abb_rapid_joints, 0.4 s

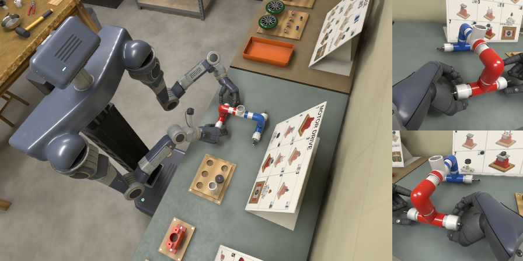R joints -31 14 -33 94 -13 -54 83, 360 228 23, -2 69 -72, 100 3 1, 36, tips 16 20 124, 24 70 125, 7 71 126, -10 43 56, -22 42 51. L joints 92 14 -35 94 64 -103 -22, 352 355 22, 4 -69 -73, -100 -6 0, 36, tips 16 -20 124, 25 -72 125, 7 -72 126, -10 -43 56, -22 -42 51. Torso joints 557. Base. Camera 677 -275 1072, -34 37 -87, 89 43 -16
T_ROB_R: MoveAbsJ [-31.3,14.0,-32.8,93.7,-13.4,-54.1,82.8], vmax, fine, tool0;
T_ROB_R: g_MoveTo 36.3;
T_ROB_R: Set_thumb [15.6,19.6,124.4];
T_ROB_R: Set_index [23.7,70.5,125.5];
T_ROB_R: Set_middle [7.2,71.4,126.0];
T_ROB_R: Set_ring [-10.2,42.6,55.7];
T_ROB_R: Set_little [-22.2,42.0,51.1];
T_ROB_L: MoveAbsJ [91.9,14.1,-34.8,94.4,64.5,-102.7,-21.8], vmax, fine, tool0;
T_ROB_L: g_MoveTo 36.1;
T_ROB_L: Set_thumb [16.5,-20.5,124.3];
T_ROB_L: Set_index [24.7,-71.7,125.5];
T_ROB_L: Set_middle [7.0,-71.5,125.7];
T_ROB_L: Set_ring [-10.3,-42.7,56.2];
T_ROB_L: Set_little [-22.0,-41.5,50.9];
Set_torso [557.5];
Set_base [0.0,0.0,0.0];

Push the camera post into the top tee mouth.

T_ROB_R: g_MoveTo 51.2;
T_ROB_R: Set_thumb [15.5,13.2,124.4];
T_ROB_R: Set_index [23.7,79.1,125.4];
T_ROB_R: Set_middle [6.8,80.0,125.4];
T_ROB_R: Set_ring [-10.1,40.4,62.1];
T_ROB_R: Set_little [-21.6,39.4,57.0];
T_ROB_L: g_MoveTo 51.5;
T_ROB_L: Set_thumb [15.5,-12.8,124.3];
T_ROB_L: Set_index [24.1,-79.8,125.4];
T_ROB_L: Set_middle [6.0,-79.6,125.7];
T_ROB_L: Set_ring [-10.2,-41.0,62.8];
T_ROB_L: Set_little [-21.7,-39.7,58.2];
Set_base [-0.1,0.2,0.0];
